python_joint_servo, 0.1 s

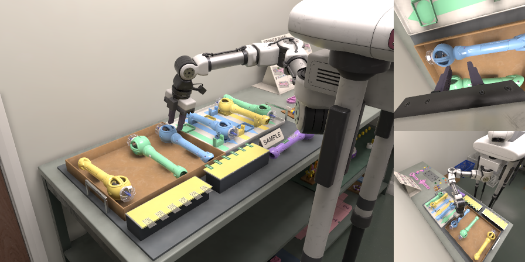R joints 49 101 -91 115 89 -77 -25, 732 77 118, 22 5 -97, -97 -3 -23, 38. Torso joints 667. Base. Camera -133 776 663, 65 -61 -46, -68 -73 0
arm.servo_j([0.860, 1.755, -1.588, 2.000, 1.546, -1.336, -0.443])
arm.gripper.move(0.038)
torso.move(0.667)
base.move(0.000, 0.000, 0.000)

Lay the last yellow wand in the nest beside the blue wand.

arm.servo_j([0.725, 1.722, -1.577, 1.931, 1.596, -1.339, -0.698])
torso.move(0.668)
